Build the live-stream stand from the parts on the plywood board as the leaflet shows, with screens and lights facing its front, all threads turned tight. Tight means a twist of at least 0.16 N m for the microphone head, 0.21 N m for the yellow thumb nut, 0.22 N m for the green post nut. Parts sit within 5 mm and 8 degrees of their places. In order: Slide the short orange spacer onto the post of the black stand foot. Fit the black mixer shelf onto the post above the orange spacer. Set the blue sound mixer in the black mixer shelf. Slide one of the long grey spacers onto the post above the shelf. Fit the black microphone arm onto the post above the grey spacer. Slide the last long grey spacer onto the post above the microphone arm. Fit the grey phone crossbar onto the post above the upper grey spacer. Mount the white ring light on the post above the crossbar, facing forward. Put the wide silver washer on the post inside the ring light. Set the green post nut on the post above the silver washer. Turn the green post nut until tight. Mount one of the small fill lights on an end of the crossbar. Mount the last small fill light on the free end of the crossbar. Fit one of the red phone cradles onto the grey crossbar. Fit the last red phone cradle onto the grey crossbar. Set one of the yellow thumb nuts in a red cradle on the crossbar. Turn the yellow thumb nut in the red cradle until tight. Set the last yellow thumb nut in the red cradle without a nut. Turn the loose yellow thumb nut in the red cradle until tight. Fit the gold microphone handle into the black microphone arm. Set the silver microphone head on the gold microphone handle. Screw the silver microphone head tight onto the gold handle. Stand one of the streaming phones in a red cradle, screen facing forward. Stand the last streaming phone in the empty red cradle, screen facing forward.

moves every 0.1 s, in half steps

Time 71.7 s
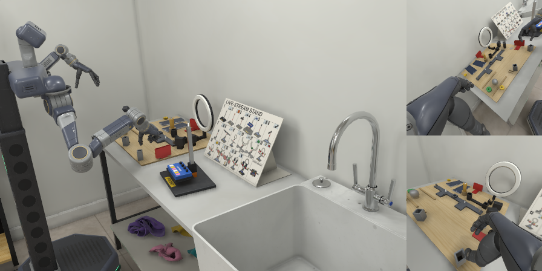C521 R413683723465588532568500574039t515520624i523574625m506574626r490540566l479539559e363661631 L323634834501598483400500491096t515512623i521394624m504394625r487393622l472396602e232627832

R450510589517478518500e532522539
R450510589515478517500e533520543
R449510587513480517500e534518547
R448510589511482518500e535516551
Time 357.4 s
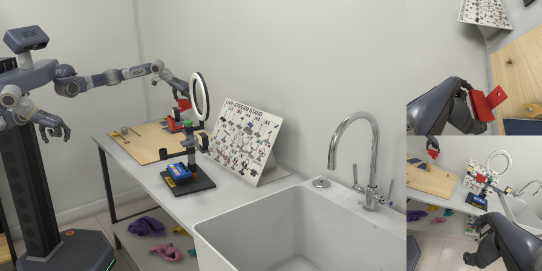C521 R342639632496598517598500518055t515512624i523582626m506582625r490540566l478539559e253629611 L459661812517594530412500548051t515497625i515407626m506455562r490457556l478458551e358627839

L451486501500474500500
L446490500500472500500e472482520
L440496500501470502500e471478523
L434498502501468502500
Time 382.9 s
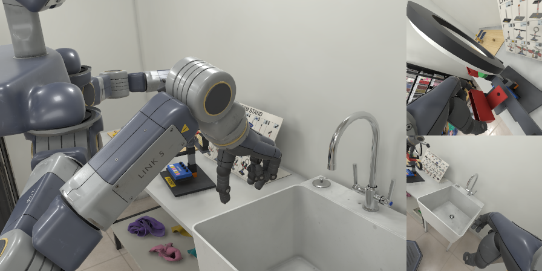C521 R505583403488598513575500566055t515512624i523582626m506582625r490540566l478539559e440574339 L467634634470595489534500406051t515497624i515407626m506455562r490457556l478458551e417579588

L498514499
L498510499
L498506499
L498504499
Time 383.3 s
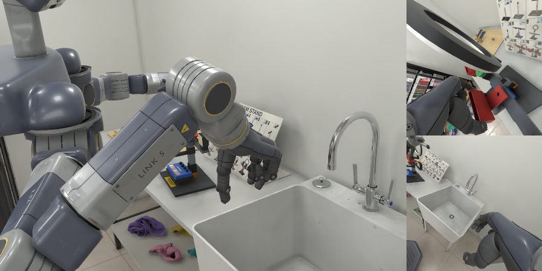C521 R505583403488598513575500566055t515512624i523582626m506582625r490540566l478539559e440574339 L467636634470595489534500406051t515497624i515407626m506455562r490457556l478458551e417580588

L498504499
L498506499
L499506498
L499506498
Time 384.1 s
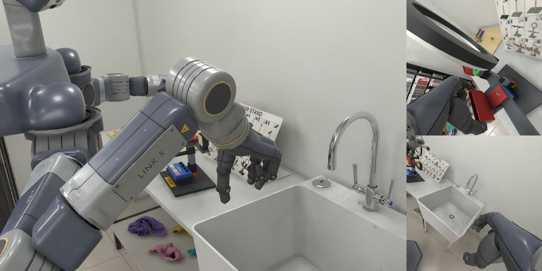C521 R505583403488598513575500566055t515512624i523582626m506582625r490540566l478539559e440574339 L467639634470595489534500406051t515497624i515407626m506455562r490457556l478458551e418581587

hold
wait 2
L500500500
L500502500
L498502499
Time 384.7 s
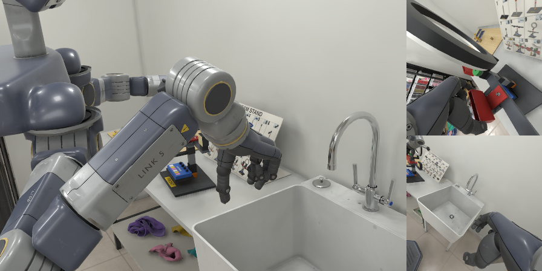C521 R505583403488598513575500566055t515512624i523582626m506582625r490540566l478539559e440574339 L467640634470595489534500406051t515497624i515407626m506455562r490457556l478458551e418581587

L498502499
L498502499
L498502499
L498502499
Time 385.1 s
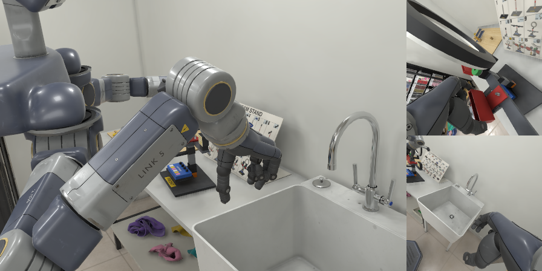C521 R505583403488598513575500566055t515512624i523582626m506582625r490540566l478539559e440574339 L467641634470595489534500406051t515497624i515407626m506455562r490457556l478458551e418582587

L498502499
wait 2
Lt501493501i500508501
Lt500501500i500501500
Lt500502500i500499500
Lt500502500i500497500
Lt500503500i500496500
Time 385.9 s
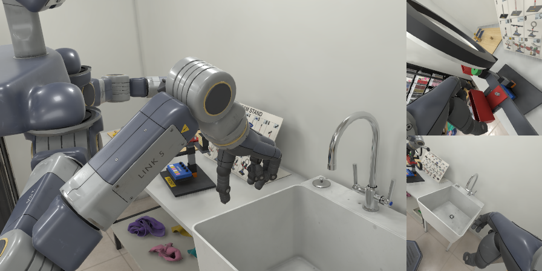C521 R505583403488598513575500566055t515512624i523582626m506582625r490540566l478539559e440574339 L467641634470595489534500406055t515500624i515405626m506455562r490457556l478458551e418582587

Lt500505500i500495500m500501503r500501502l500501501
Lt500505500i500498500m500501507r501503503l501503503
Lm500502507r500501505l500501504
L498494501m500501507r500501504l501501503
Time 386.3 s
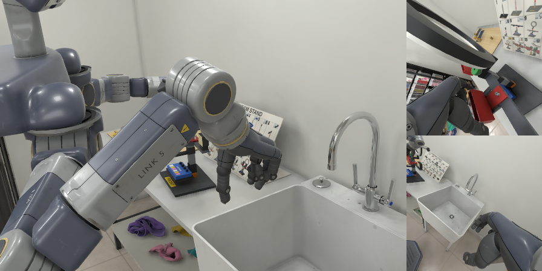C521 R505583403488598513575500566055t515512624i523582626m506582625r490540566l478539559e440574339 L467641634470595489534500406061t515505624i515402626m506457569r490459560l478460554e418582587

L498484501m500500505r500499505l501500506
L498476499m500499504r500501505
L498470499i500499500r500501504
L498464499r500501503
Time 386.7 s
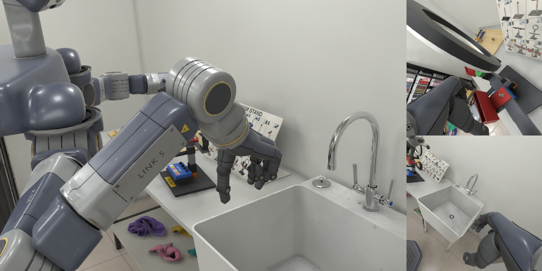C521 R505583403488598513575500566055t515512624i523582626m506582625r490540566l478539559e440574339 L467636634470595489534500406062t515505624i515401626m506457574r490460565l479461559e417580588

L499458498
L498458499
L498466499e499478502
L498478499
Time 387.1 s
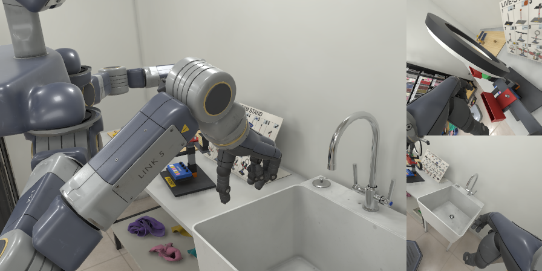C521 R505583403488598513575500566055t515512624i523582626m506582625r490540566l478539559e440574339 L467628634470595489534500406062t515505624i515401626m506456574r490460566l479460559e417576588

hold
hold
hold
L496492487499504498500
L494482472501512496500
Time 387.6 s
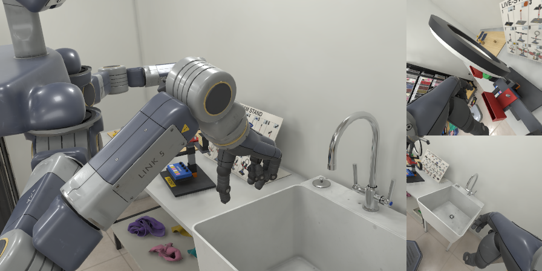C521 R506583403488598513575500566055t515512624i523582626m506582625r490540566l478539559e440574339 L467627633470595489533500405062t515505624i515401626m506456574r490460566l479460559e416575589

L493474460502520493500
L493470452502526493500
L492470450500530494500
L492470450500534492500e449486502
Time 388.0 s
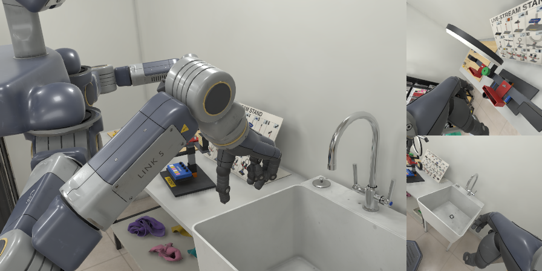C521 R505583403488598513575500566055t515512624i523582626m506582625r490540566l478539559e440574339 L466621624473596497514500401062t515505624i515401626m506456574r490460566l479460559e405574590

L493472452500536492500
L492474457500536492500
L493474458498534492500
L493476460498534492500
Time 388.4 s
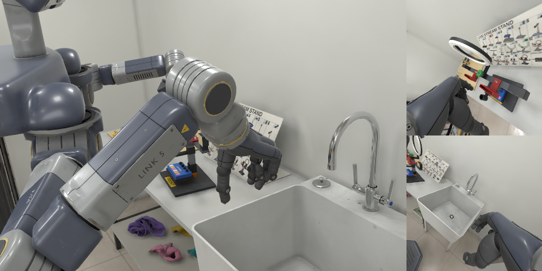C521 R505583403488598513575500566055t515512624i523582626m506582625r490540566l478539559e440574339 L465615614479598503487500401062t515505624i515401626m506456574r490460566l479460559e394572589

L492476463497534490500
L492476463495534491500e449498489
L492478463496536493500
L492478465496536493500
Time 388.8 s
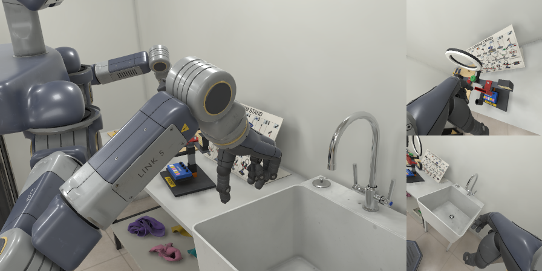C521 R505583403488598513575500566055t515512624i523582626m506582625r490540566l478539559e440573339 L464610606487599506461500408062t515505624i515401626m506456574r490460566l479460559e383572587

L495480466495534491500
L495478466496534493500
L493478467494534493500
L493478467494534493500e465508485
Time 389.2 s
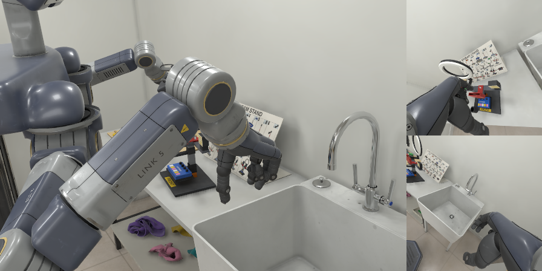C521 R505583403488598513575500566055t515512624i523582626m506582625r490540566l478539559e440574339 L464606598494600505438500422062t515505624i515401626m506456574r490460566l479460559e374575583

L493480467494536493500e467508484
L493478467492536494500e471512485
L493478467492534494500e477512486
L493478467492534494500e484516488
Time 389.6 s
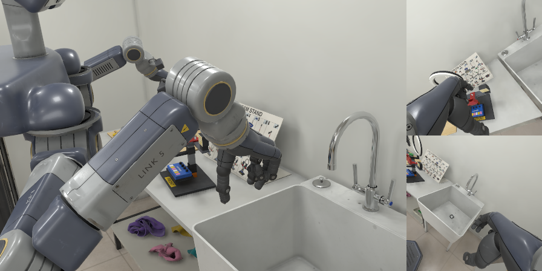C521 R505583403488598513575500566055t515512624i523582626m506582625r490540566l478539559e440574339 L463601591499600501419500441062t515505624i515401626m506456574r490460566l479460559e368577580

L495478466492534494500e493528491
L494478464493534496500e512540497
L494478464491536498500e519542501
L494478464491536498500e526536503
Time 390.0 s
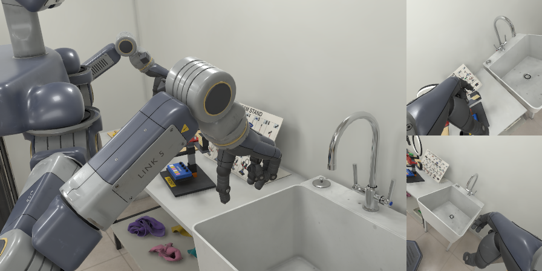C521 R505583403488598513575500566055t515512624i523582626m506582625r490540566l478539559e440574339 L462596583502600495406500465062t515505624i515401626m506456574r490460566l479460559e369584579

L494476462491534498500
L493474460491534498500
L492472457491536498500
L494470454491534498500
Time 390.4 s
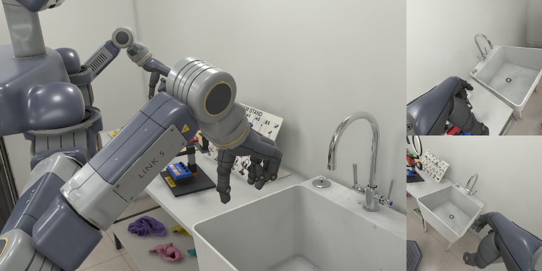C521 R505583403488598513575500566055t515512624i523582626m506582625r490540566l478539559e440574339 L461591574501599489400500492062t515505624i515401626m506456574r490460566l479460559e373587580

L494472454492532500500
L494472454492528502500
L496476462494522502500
L496482472496514501500e508486508
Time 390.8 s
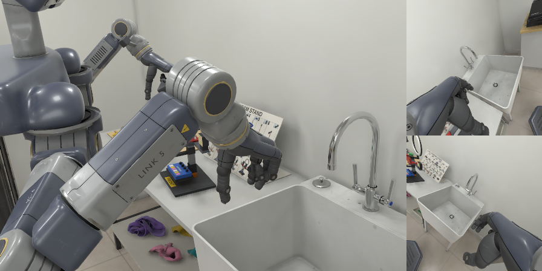C521 R505583403488598513575500566055t515512624i523582626m506582625r490540566l478539559e440574339 L460585564498599484401500513062t515505624i515401626m506456574r490460566l479460559e378585583

L496490485496506501500
L496496495498502501500
L498500499
hold
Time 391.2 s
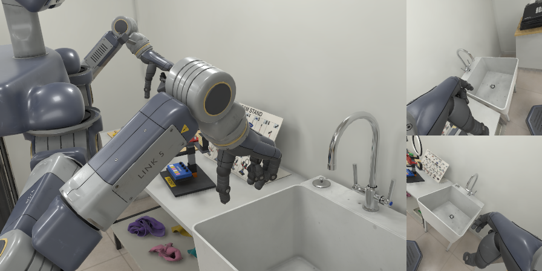C521 R505583403488598513575500566055t515512624i523582626m506582625r490540566l478539559e440574339 L460583562497598483401500516062t515505624i515401626m506456574r490460566l479460559e378583584

hold
B500502500
B500505501
B500509501
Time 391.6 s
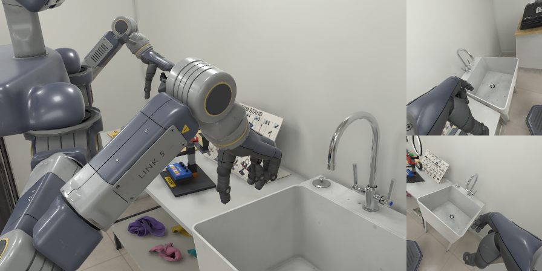C521 R505584404488598513575500566055t515512624i523582626m506582625r490540566l478539559e440574340 L460583563497598483401499516062t515505624i515401626m506456574r490460566l479460559e378583584

B500513502
L495500505 B500517502
B500521502
B500524503
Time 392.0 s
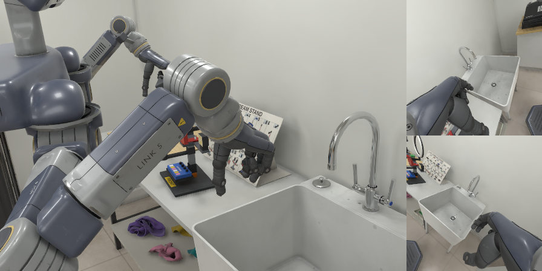C521 R504584412488598513575500566055t515512624i523582626m506582625r490540566l478539559e438574348 L457583570497598483401499515062t515505624i515401626m506456574r490460566l479460559e375583591

B500527504
B500531504
B500534504
B499537504
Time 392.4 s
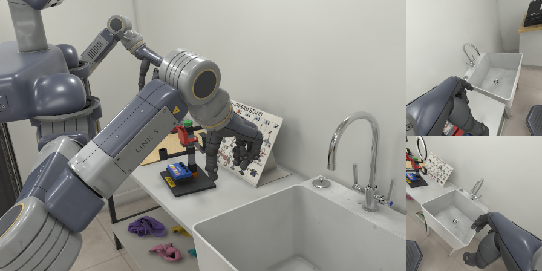C521 R501584426488598513574500567055t515512624i523582626m506582625r490540566l478539559e436574361 L452583584497598483401499514062t515505624i515401626m506456574r490460566l479460559e370583604

B499541505
B500544505
B500546506
B500549506
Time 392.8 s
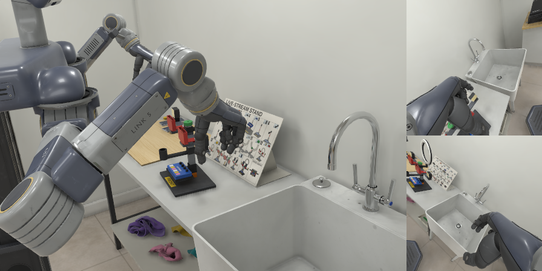C521 R495583446488598513573500568055t515512624i523582626m506582625r490540566l478539559e432574380 L445583603497598483401499512062t515505624i515401626m506456574r490460566l479460559e362583622

B500552506
B499554507
B499556507
B500559507
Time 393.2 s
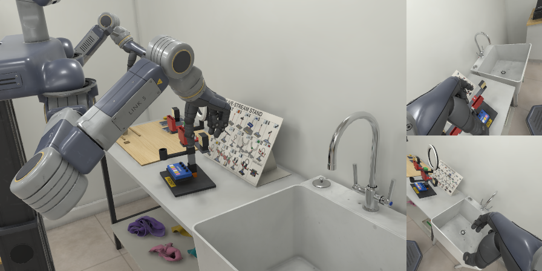C521 R489584471487598512572500570055t515512624i523582626m506582625r490540566l478539559e427574403 L435584627498598483401499510062t515505624i515401626m506456574r490460566l479460559e352583644

B500561508
B499563508
B499564508
B499565508
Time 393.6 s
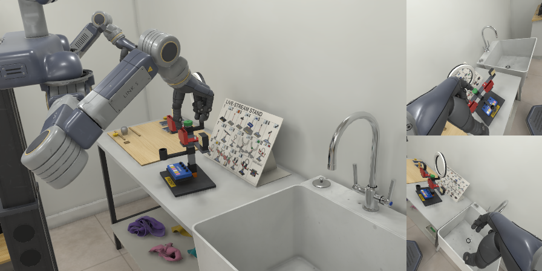C521 R481584500487598512570500572055t515512624i523582626m506582625r490540566l478539559e420574431 L423584654498598482400499508062t515505624i515401626m506456574r490460566l479460559e339583669

B499566508
B500568508
B500569508
B499569509
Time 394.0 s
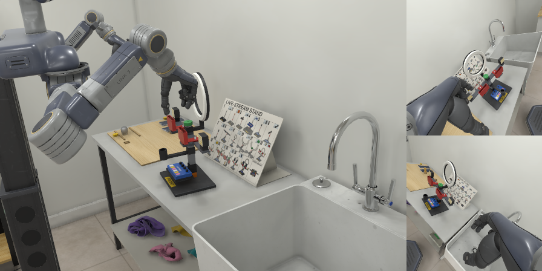C521 R471583530487598512568500573055t515512624i523582626m506582625r490540566l478539559e412574460 L409583683499598483400500505062t515505624i515401626m506456574r490460566l479460559e326583696

B499569509
B499570508
B499570508
B499569509
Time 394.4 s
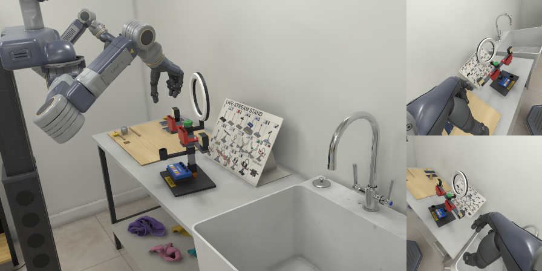C521 R460583562487598511566500575055t515512624i523582626m506582625r490540566l478539559e403574490 L394584713499598482400499503062t515505624i515401626m506456574r490460566l479460559e310583724

B500569509
B500568508
B499567508
B499567508
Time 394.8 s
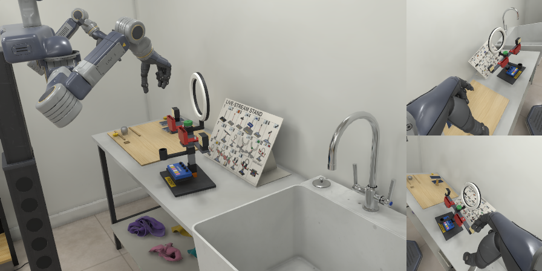C521 R449584593486598511564501577055t515512624i523582626m506582625r490540566l478539559e394574519 L379584743499598482400499500062t515505624i515401626m506456574r490460566l479460559e295583750

B499566508
B500564508
B500562508
B499560508
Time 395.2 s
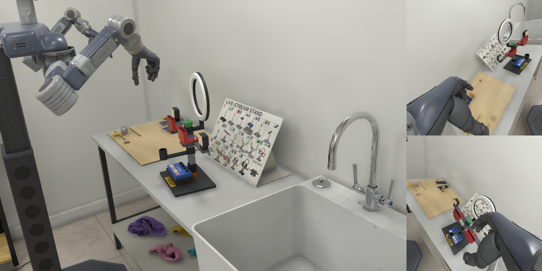C521 R437583621486598510562500578055t515512624i523582626m506582625r490540566l478539559e384574547 L364584770500598482400500498062t515505624i515401626m506456574r490460566l479460559e279583775

B499559507
B500557507
B500554506
B499551506
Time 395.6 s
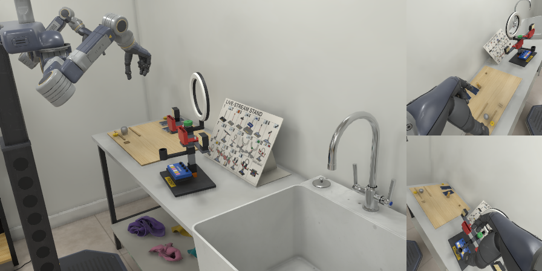C521 R426583646486598510560500580055t515512624i523582626m506582625r490540566l478539559e375574570 L350584793500598482400500495062t515505624i515401626m506456574r490460566l479460559e265583797

B499549506
B500546506
B500543506
B500541505
